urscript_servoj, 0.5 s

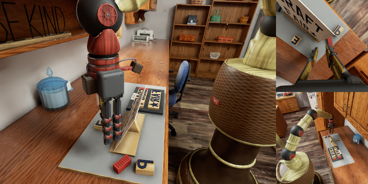R joints -26 49 14 63 0 55 -4, 704 332 115, -1 -1 -100, -50 86 0, 29. Torso joints 228. Camera 656 652 396, -7 -89 -45, -100 6 4
servoj([-0.4574, 0.8551, 0.2444, 1.0923, -0.0018, 0.9575, -0.0674])
rq_move(199)
set_torso([0.228])

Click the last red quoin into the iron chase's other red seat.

servoj([-0.5137, 0.8452, 0.2967, 1.1464, 0.0039, 0.8512, -0.2298])
